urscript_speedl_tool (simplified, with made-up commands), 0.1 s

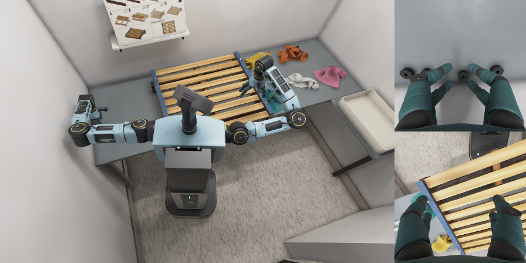R 334 930 752, 0 100 0, -100 0 2, 112, tips 19 -66 131, 19 66 131, -19 66 131, -19 -66 131. L -643 1186 708, -10 99 -3, 25 -1 -97, 28, tips 18 22 131, 19 -22 131, -19 -22 131, -19 22 131. Base. Camera 1245, 2 88 47, 100 -2 0

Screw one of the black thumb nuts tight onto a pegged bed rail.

right: speedl(in_tool([0.000, 0.000, 0.000, 0.00, 0.00, 0.00]), a=5)
right: rq_move(0)
right: set_thumb([0.000, 0.000, 0.000])
right: set_index([0.000, 0.000, 0.000])
right: set_middle([0.000, 0.000, 0.000])
right: set_ring([0.000, 0.000, 0.000])
left: speedl(in_tool([-0.004, 0.005, 0.032, 0.02, 0.01, -0.05]), a=5)
left: rq_move(190)
left: set_thumb([0.000, 0.000, 0.000])
left: set_index([0.000, 0.000, 0.000])
left: set_middle([0.000, 0.000, 0.000])
left: set_ring([0.000, 0.000, 0.000])
set_base([0.000, 0.000, 0.00])
